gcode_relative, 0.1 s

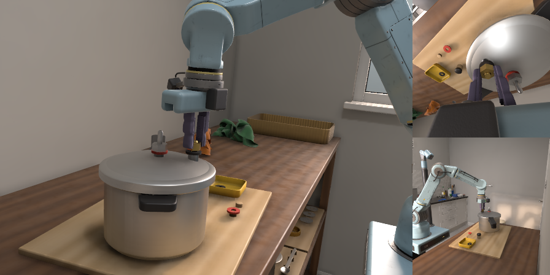R 490 275 194, 0 0 -100, 28 96 0, 20. Camera 220 852 335, 40 -89 -21, -90 -42 8

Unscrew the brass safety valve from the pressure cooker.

G91 G1 X0.2 Y-0.3 Z0.0 A0.0 B-0.1 C0.3 S32.5
